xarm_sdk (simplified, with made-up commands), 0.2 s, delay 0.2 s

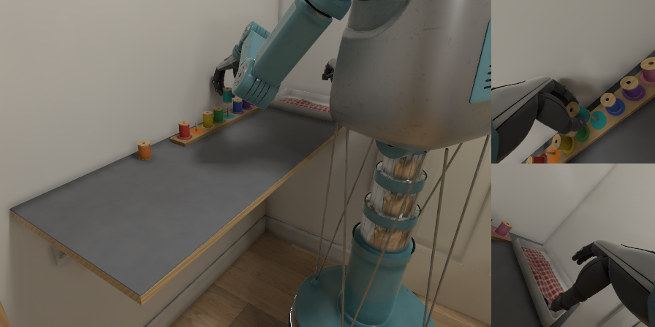R 381 -63 136, 46 -22 -86, 78 -36 51, 90, tips 16 -5 125, 21 99 125, 4 100 125. L 541 237 104, 3 2 -100, -89 -46 -3, 26, tips 16 -27 124, 21 -69 125, 4 -67 125. Base. Camera -520 757 461, 77 -43 -47, -48 -88 3
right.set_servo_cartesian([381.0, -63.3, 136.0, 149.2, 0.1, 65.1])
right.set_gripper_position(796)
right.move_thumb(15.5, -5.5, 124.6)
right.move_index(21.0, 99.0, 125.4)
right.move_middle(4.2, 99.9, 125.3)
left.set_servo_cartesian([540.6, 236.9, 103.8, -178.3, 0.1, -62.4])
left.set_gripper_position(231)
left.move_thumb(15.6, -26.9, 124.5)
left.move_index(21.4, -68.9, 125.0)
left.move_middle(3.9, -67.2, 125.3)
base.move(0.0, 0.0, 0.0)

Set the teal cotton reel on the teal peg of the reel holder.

right.set_servo_cartesian([381.2, -63.2, 135.9, 149.2, 0.0, 65.1])
right.set_gripper_position(801)
right.move_thumb(15.5, -5.7, 124.6)
right.move_index(21.0, 99.8, 125.7)
right.move_middle(4.2, 99.7, 125.2)
left.set_servo_cartesian([546.6, 229.7, 87.9, -178.1, -0.1, -62.4])
left.set_gripper_position(103)
left.move_thumb(16.0, -34.3, 123.0)
left.move_index(21.0, -65.2, 124.4)
left.move_middle(4.1, -64.3, 124.3)
